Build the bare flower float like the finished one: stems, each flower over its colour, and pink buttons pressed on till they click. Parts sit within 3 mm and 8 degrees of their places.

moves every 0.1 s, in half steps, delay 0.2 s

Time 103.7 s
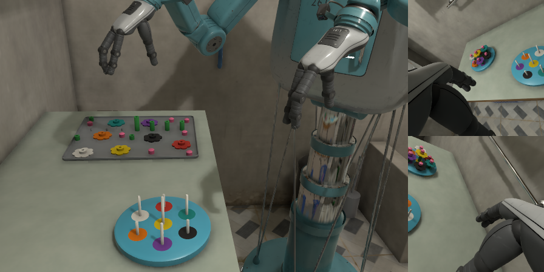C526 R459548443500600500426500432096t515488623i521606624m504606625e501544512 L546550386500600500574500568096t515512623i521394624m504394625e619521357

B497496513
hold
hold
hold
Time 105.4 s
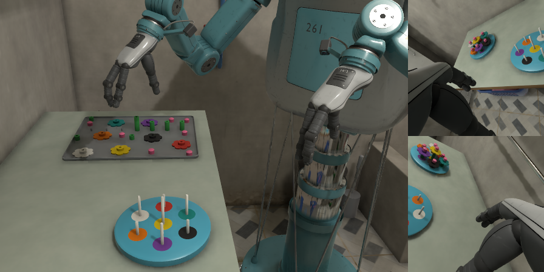C526 R461567437500600500431500428096t515488623i521606624m504606625e496562511 L551569386500600500569500572096t515512623i521394624m504394625e626555373

hold
L502498501
hold
hold
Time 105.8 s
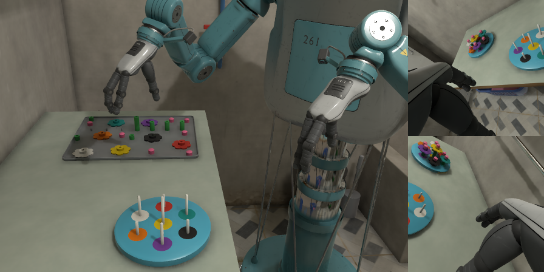C526 R461568437500600500431500428096t515488623i521606624m504606625e495564510 L551571386500600500569500572096t515512623i521394624m504394625e624561376

R500502500
hold
Ri501500500m501500500
Ri502500500m502500500
Ri502500500
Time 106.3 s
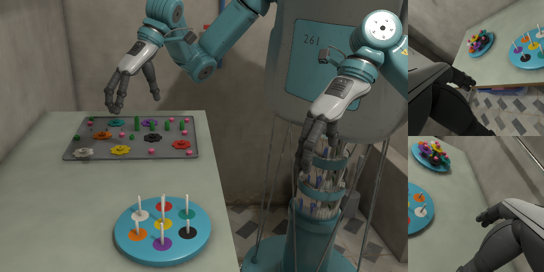C526 R461569438500600500431500428096t515488623i523605624m505606625e495564510 L552571386500600500569500572096t515512623i521394624m504394625e625561376

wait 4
R498500508t500503501i501494501m500497500
R496500520t500508501i500488501m500491500
R491510537t500511501i500486501m500488500
R487522550500498500500t500512500i500488500m500488500
R484532560t500511500i500489500m500488500
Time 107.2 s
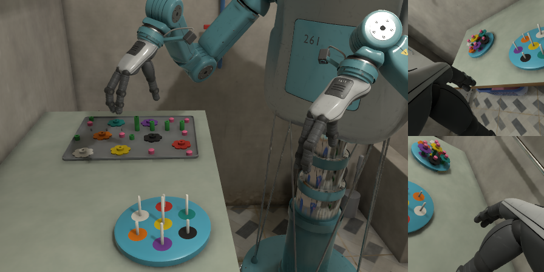C526 R461569440500600500431500428090t515494624i524596626m506600625e496564514 L552571386500600500569500572096t515512623i521394624m504394625e625560376

R483538564500498500500t500512500i500489500m501488500
R483542564500496500500t500513500i500489500m501488500
R483544564500496500500t500512500i500488500m500488500
R483544564t500511500i500495500m500489500
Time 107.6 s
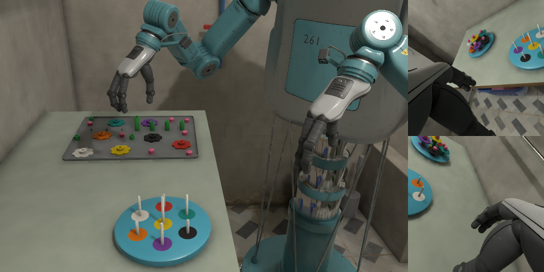C526 R458575451500600500431500427064t515506624i523583626m506587625e499565525 L552571386500600500569500572096t515512623i521394624m504394625e625560376

R483544564500498500500t500508500i500496500m500495500
R483546562500496500500t500502500m500496500
R483546562t500499500m500499500
R484546560502498501500t501508499i500494499m500494499
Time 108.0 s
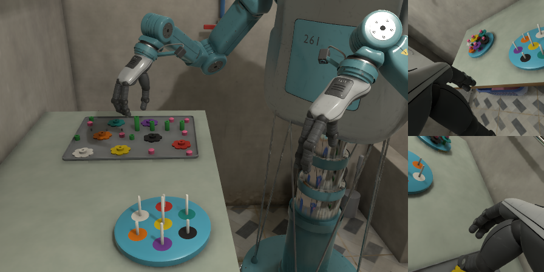C526 R454584465500600500433500426039t515520624i524574626m507574625e506565538 L552571386500600500569500572096t515512623i521394624m504394625e625561376

R484548560502498501500t500502500i500499500m500499500
R484548560500496500500
R484548560e528498525
R485550556500498500500
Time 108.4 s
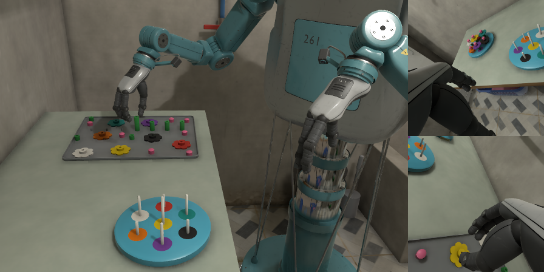C526 R450594478500600500435500424030t516524624i524569625m507570625e513564548 L552571386500600500569500572096t515512623i521394624m504394625e625561376

R486550552
R487542544502498501500
R489536534
R495528522
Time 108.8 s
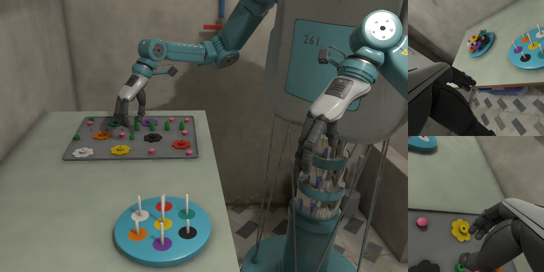C526 R447606491500600500436500423034t515522624i524571626m507571625e518563553 L552571386500600500569500572096t515512623i521394624m504394625e624561375

R498520512500500500500
R499510504
R500504500
hold
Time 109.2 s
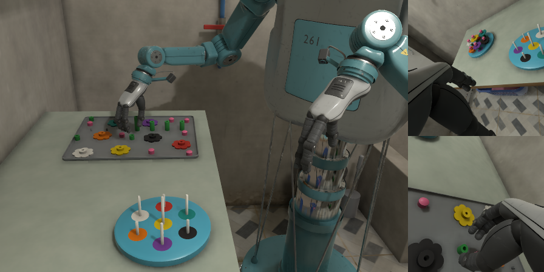C526 R446611496500600500437500422034t515522624i524571626m507571625e519563554 L552571386500600500569500572096t515512623i521394624m504394625e624561376

hold
R498500499
R496502499
R492506498
R492508500
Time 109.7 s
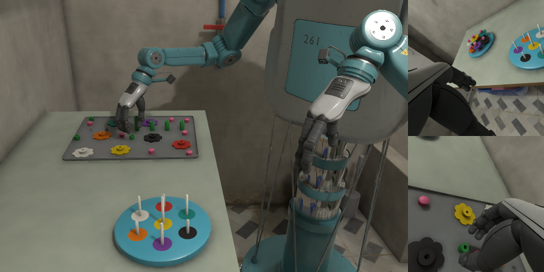C526 R445612496500600500437500422034t515522624i524571626m507571625e519563554 L552571386500600500569500572096t515512623i521394624m504394625e624561376

R494510500
R498510499
R500512500
R500512500
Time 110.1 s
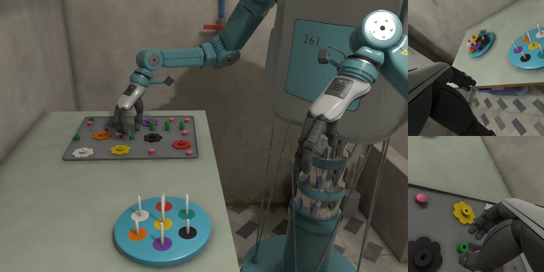C526 R444613495500600500437500422034t515522624i524571626m507571625e518563553 L552571386500600500569500572096t515512623i521394624m504394625e624561376

R500512500
R500510500
R502512501
R500512500
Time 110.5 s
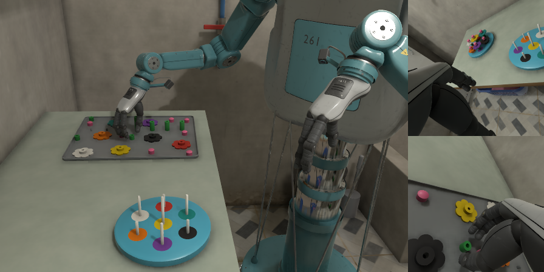C526 R444616495500600500437500422034t515522624i524571626m507571625e518564552 L552571386500600500569500572096t515512623i521394624m504394625e624561376

R500512500
R500510500
R500512500
R500512500
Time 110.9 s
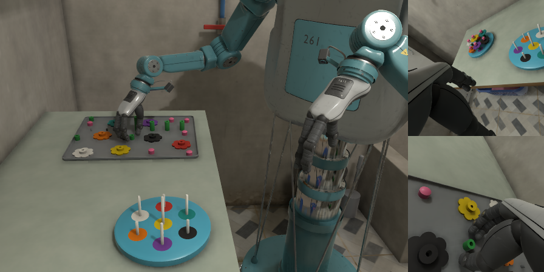C526 R444619495500600500437500422034t515522624i524571626m507571625e519564552 L552571386500600500569500572096t515512623i521394624m504394625e624561376

R500500500i500501500
hold
hold
hold
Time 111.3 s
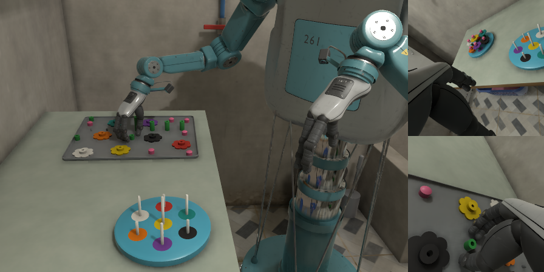C526 R444619495500600500437500422035t515521624i524571625m507571625e519565551 L551571386500600500569500572096t515512623i521394624m504394625e625561376

hold
hold
R500498500
hold
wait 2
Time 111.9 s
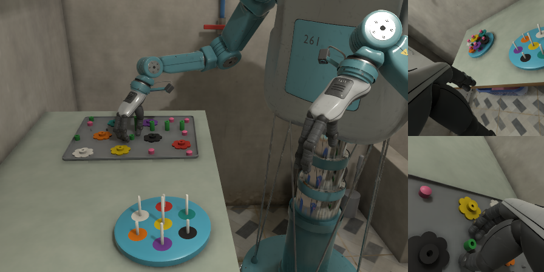C526 R444618495500600500437500422035t515522625i524572625m507571625e519564551 L552571386500600500569500572096t515512623i521394624m504394625e624561376

Rt500505500i500495500m500495500
hold
Rt500505500i500495500m500495500
Rt500505500i500495500m500495500
Rt500505500i500495500m500495500
Rt500505500i500494500m500495500
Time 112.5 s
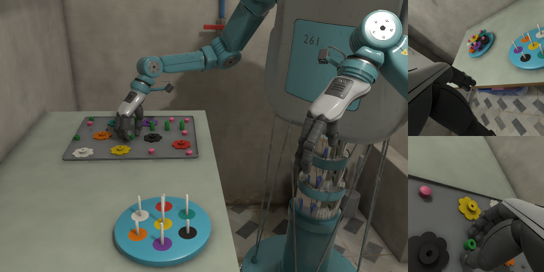C526 R444618495500600500437500422026t515526624i524567626m507567625e519564551 L552571386500600500569500572096t515512623i521394624m504394625e624561376

Rt500504500i500494500m500495500
Rt500505500i500494500m500495500
Rt499505500i500494500m500495500
Rt499500500i500499500m500494500
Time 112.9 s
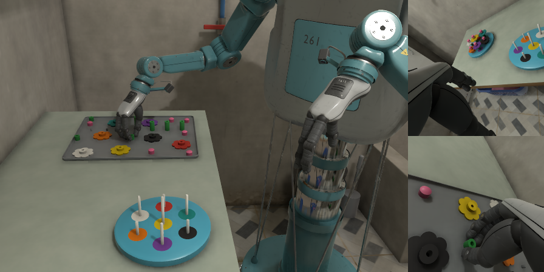C526 R444618495500600500437500422012t516532625i524559626m507560625e519564551 L552571386500600500569500572096t515512623i521394624m504394625e624561376

Rt500505498i499497498m500498498
Rt501511496i499495498m499497497
Ri499496498
hold
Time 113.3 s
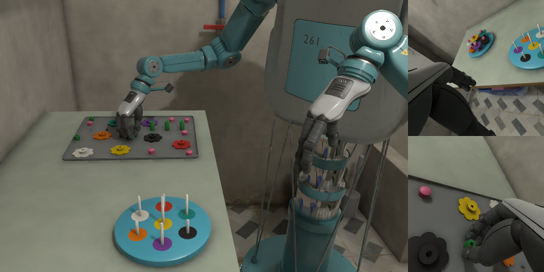C526 R444618495500600500437500422010t515532625i524557625m507557625e519564551 L552571386500600500569500572096t515512623i521394624m504394625e624561376

R501494498m500496499
R502484492t501508498i499496499
R506474473i499495499m500495498
R511470443500498500500
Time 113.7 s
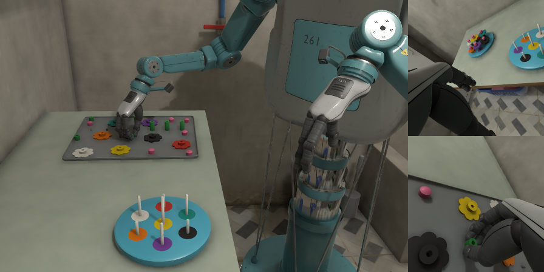C526 R444618495500600500437500422007t515535624i524557625m506558625e519564552 L552571386500600500569500572096t515512623i521394624m504394625e624561376

R517468417500496500500
R521468404500494500500
R523470398500492500500
R521474396498492499500t500509497
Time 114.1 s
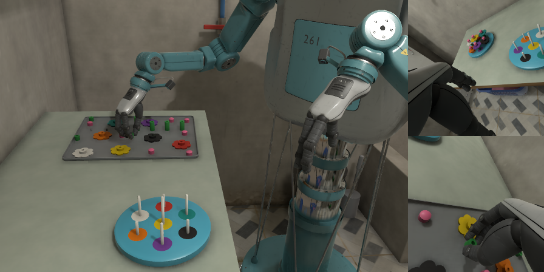C526 R447611482500600500438500421007t516535624i524556625m506558625e515567545 L552571386500600500569500572096t515512623i521394624m504394625e624561376

R522476394498492499500t499507498
R522476394500492500500
R522478394500492500500e481514419
R522480394498492499500
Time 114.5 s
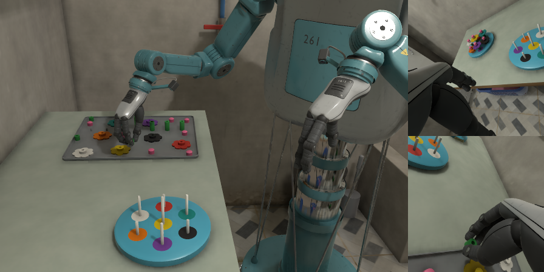C526 R452606459500600500443500418007t516535624i524556625m506558625e509570532 L552571386500600500569500572096t515512623i521394624m504394625e624561376

R524480392498492499500
R524482392500492500500
R522484394500492500500
R522486394498492501500
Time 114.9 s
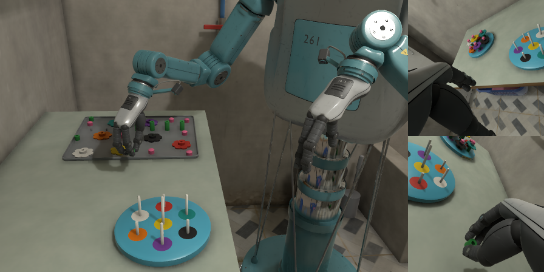C526 R457601436500600500448500415007t516535624i524556625m506558625e506571513 L552571386500600500569500572096t515512623i521394624m504394625e625561376

R524488392498492501500
R524490392500492500500
R523492392500492500500t500510497i499496498e490472415
R523498392498492499500t500511497i499495498m500494498e478460427
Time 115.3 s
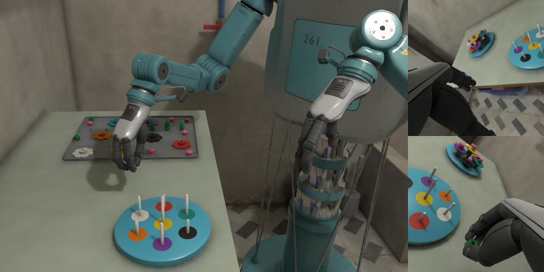C526 R461599416500600500453500412007t516535624i524556625m506558625e504569499 L552571386500600500569500572096t515512623i521394624m504394625e625561376

R523506398498494499500t500511496e472452435
R517516409499496502500m500494497e482454436
R513524429e500468446
R508528459498498499500
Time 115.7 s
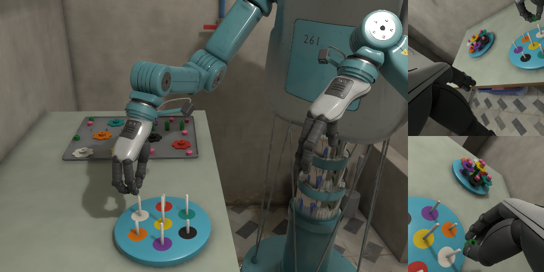C526 R466598393500600500457500409006t516536624i524556625m506558625e500561482 L552571386500600500569500572096t515512623i521394624m504394625e624561376

R505524483
R502512494t499508498m500495498
Rt499506498i499496498m500496498
hold
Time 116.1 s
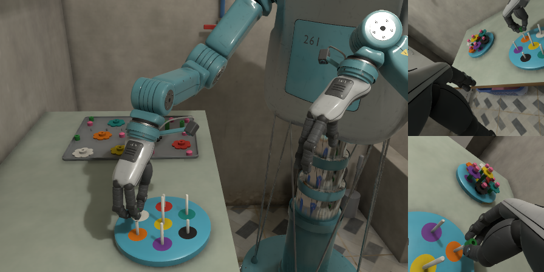C526 R468604383500600500459500409006t516536624i524556625m506557625e501556474 L552571386500600500569500572096t515512623i521394624m504394625e624561375

Ri499497499
Rt500508498
hold
R500502500
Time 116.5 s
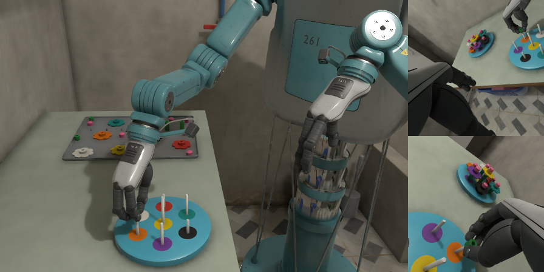C526 R468604383500600500459500409007t515535624i524555625m506557625e501556473 L552571386500600500569500572096t515512623i521394624m504394625e624561375

R502504501
R502508501
R502510501
R500512500
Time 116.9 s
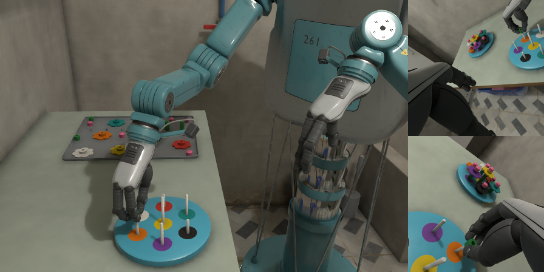C526 R468604383500600500459500409007t515535624i524556625m506558625e501557473 L552571386500600500569500572096t515512623i521394624m504394625e624561375

R500512500
R500510500
R500510500
R500512500
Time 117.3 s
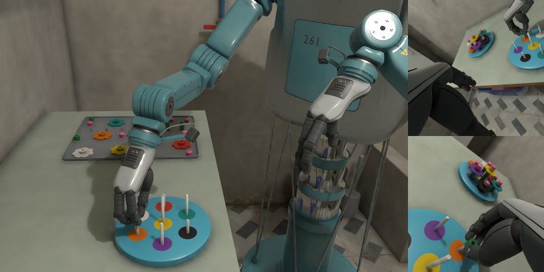C526 R468607383500600500459500409007t515535624i524556625m506558625e502557473 L552571386500600500569500572096t515512623i521394624m504394625e624561375

R500512500
R500510500
R500510500
R500512500
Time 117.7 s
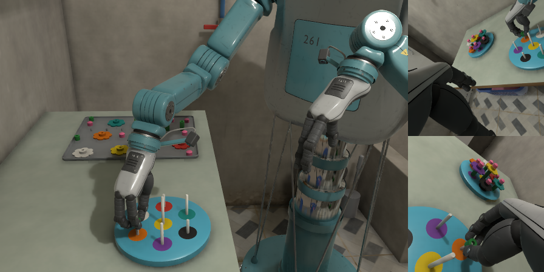C526 R468609383500600500459500409007t515535624i524556625m506558625e502557473 L552571386500600500569500572096t515512623i521394624m504394625e624561375

R500512500
R500510500
R500512500
R500512500
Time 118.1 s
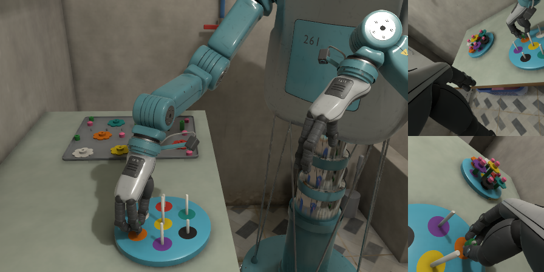C526 R468611383500600500459500409007t515535624i524556625m506558625e503557473 L552571386500600500569500572096t515512623i521394624m504394625e624561375

R500510500
R500508500
hold
hold
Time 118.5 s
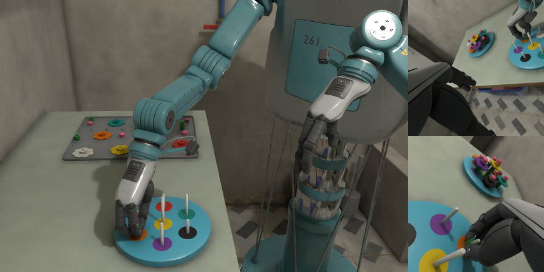C526 R468614383500600499459500409007t515535624i524556625m506558625e503557472 L552571386500600500569500572096t515512623i521394624m504394625e624561375

hold
R500500500t500504499i500498499m500498499
Rt499500500i500499500m500499500
R500502500t500499500i500501500m500501500
Rt500498500i500502500m500502500
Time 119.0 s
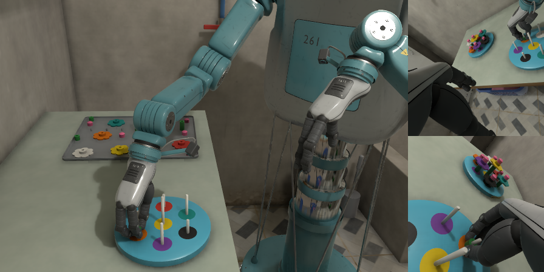C526 R468614383500600500459500409007t515535624i524556625m506558625e503557472 L552571386500600500569500572096t515512623i521394624m504394625e624561375

Rt500498500i500503500m500503500
Rt500498500i500503500m500503500
Rt500494500i500508500m500507500
hold
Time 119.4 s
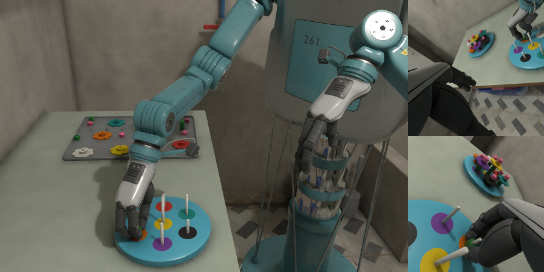C526 R468615383500600500459500409011t515533624i524558625m506560625e503557472 L552571386500600500569500572096t515512623i521394624m504394625e624561375

hold
hold
R500488500i500501500
R500468500
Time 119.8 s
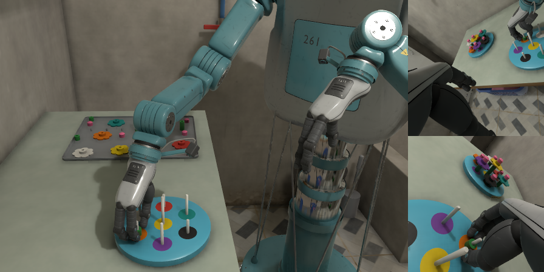C526 R468615383500600500459500409024t515527624i524566625m506566625e503557472 L552571386500600500569500572096t515512623i521394624m504394625e624561375

R492446512500502500500
R482430530500504500500
R469436553500510500500
R453458578500520500500
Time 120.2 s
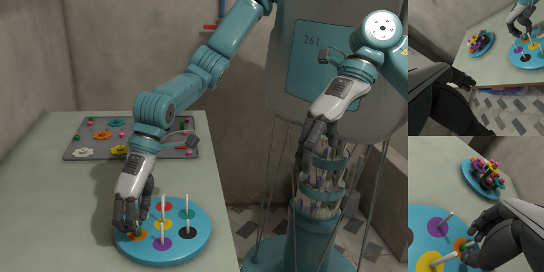C526 R467606385500600499458499409025t515527624i524567625m506567625e501558476 L552571386500600500569500572096t515512623i521394624m504394625e624561375

R445480592500526500500
R441492597501528498500
R441498597501530498500
R441502597502530501500
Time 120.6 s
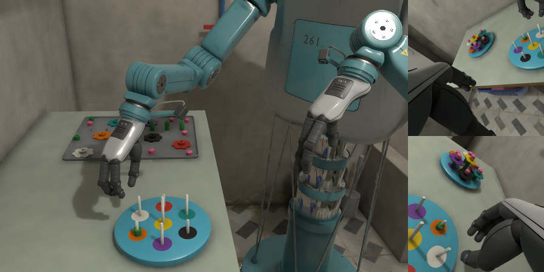C526 R459598399500600499447499415025t515527624i524567625m506567625e497561487 L552571386500600500569500572096t515512623i521394624m504394625e624561375

R443506598502530501500
R441506597500530500500
R441508597500530500500
R441510597502530501500
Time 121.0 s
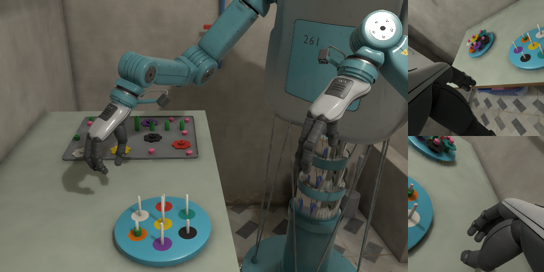C526 R445599422500600499428500431025t515527624i524567625m506567625e495564505 L552571386500600500569500572096t515512623i521394624m504394625e624561375

R441512597502530501500
R441512597500532500500
R441514597500532500500
R443516598500530500500e495490544
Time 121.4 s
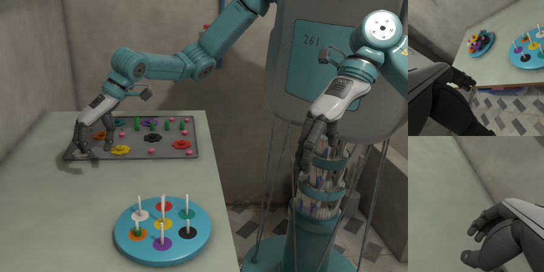C526 R434601441500600500416500446025t515527624i524567625m506567625e495564513 L552571386500600500569500572096t515512623i521394624m504394625e624561375

R444516596502530501500
R442518595502530501500
R442520595500530500500
R444522596500530500500
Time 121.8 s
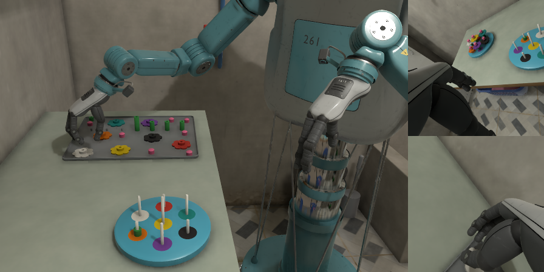C526 R421604461500600500406500467025t515527624i524567625m506567625e494562523 L552571386500600500569500572096t515512623i521394624m504394625e624561375

R447522592502526501500
R449524585502518501500
R458522569499512502500
R471520546
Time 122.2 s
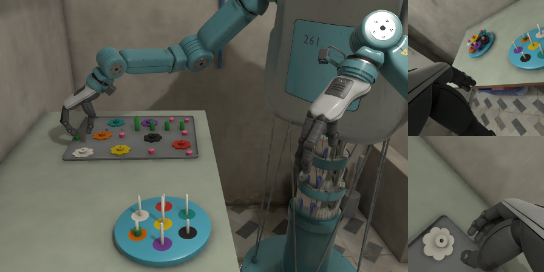C526 R408609484500600500401500489025t515527624i524567625m506567625e492559528 L552571386500600500569500572096t515512623i521394624m504394625e624561375

R486516527
R495508511502500501500
R499502502
hold
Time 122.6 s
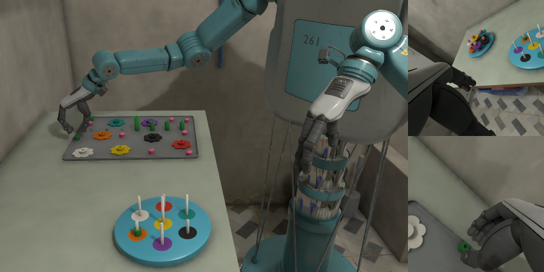C526 R403613493500600499400500493025t515527624i524567625m506567625e491558529 L552571386500600500569500572096t515512623i521394624m504394625e624561375

hold
R501502498
R499506496
R499510496
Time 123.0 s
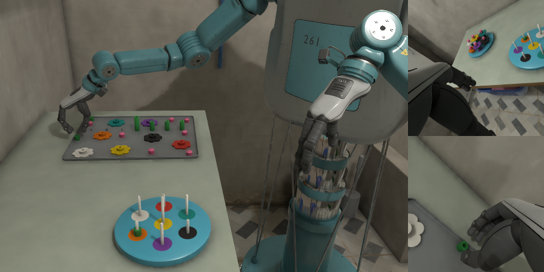C526 R402613493500600500400500493025t515527624i524567625m506567625e491558528 L552571386500600500569500572096t515512623i521394624m504394625e624561375

R499510498
R500510500
R500510500
R500512500
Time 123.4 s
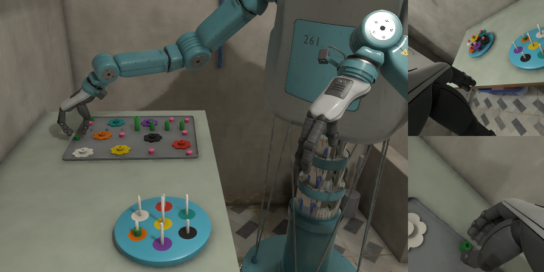C526 R402615492500600500400500493025t515527624i524567625m506567625e491558527 L552571386500600500569500572096t515512623i521394624m504394625e624561375

R501510498
R501510498
R500510500
R499508502
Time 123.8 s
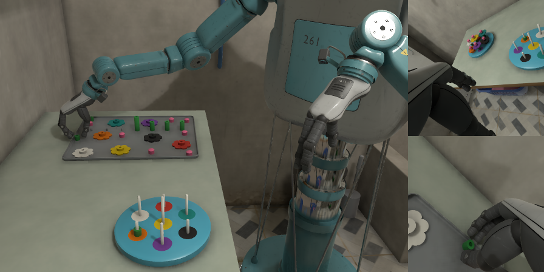C526 R402617492500600500400500493025t515527624i524567625m506567625e492559526 L552571386500600500569500572096t515512623i521394624m504394625e624561375

hold
R500502500
Rm501500500
hold
Rt500505500i500501500m500501500
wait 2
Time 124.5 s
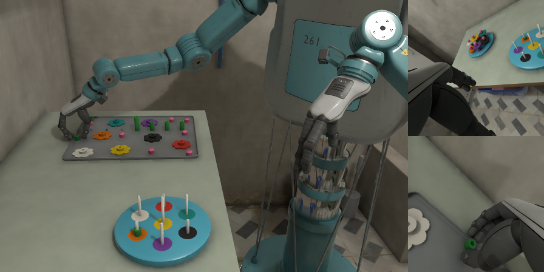C526 R402618492500600500400500493025t515527624i524567625m507567625e491559526 L552571386500600500569500572096t515512623i521394624m504394625e624561375

Rt500504500
Rt500504500
hold
Rt500504500m500501500
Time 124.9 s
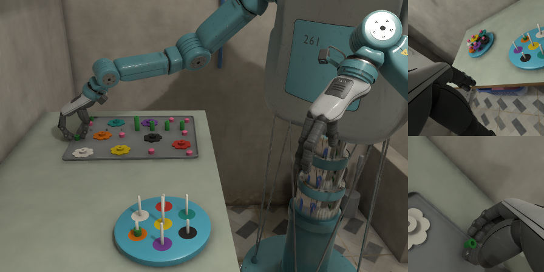C526 R402618492500600500400500493021t515532624i524568625m506568625e491559526 L552571386500600500569500572096t515512623i521394624m504394625e624561375

hold
Rt500504500
Rt500504500
hold
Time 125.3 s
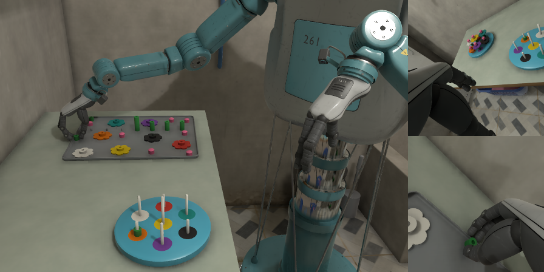C526 R402618492500600500400500493016t515537624i524568625m506568625e491559526 L552571386500600500569500572096t515512623i521394624m504394625e624561375

Rt500501500m500501500
Rt501503499i500498500m500499500
Rt501507497i499496499m500497499
Rt501511495i499494498m500494498
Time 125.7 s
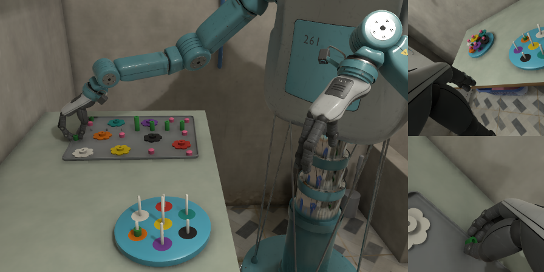C526 R402618492500600500400500493015t515539625i524568625m506569625e492559526 L552571386500600500569500572096t515512623i521394624m504394625e624561375

Ri499495499
hold
hold
R501498498
